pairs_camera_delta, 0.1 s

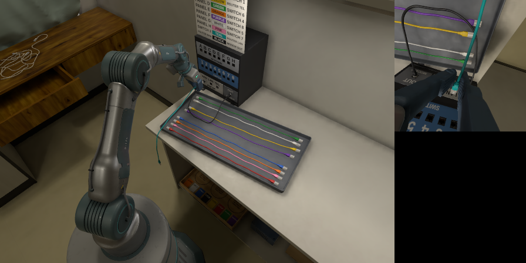R 0 -221 1249, 37 39 84, -71 -47 52, 10. Base. Camera 1681, -9 -63 -77

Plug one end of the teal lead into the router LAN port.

position x=+15 y=+7 z=+31 rotation rx=+0.3 ry=+0.0 rz=-0.2 grip=-10 | base forward=+0 left=+0 turn_left=+0.0
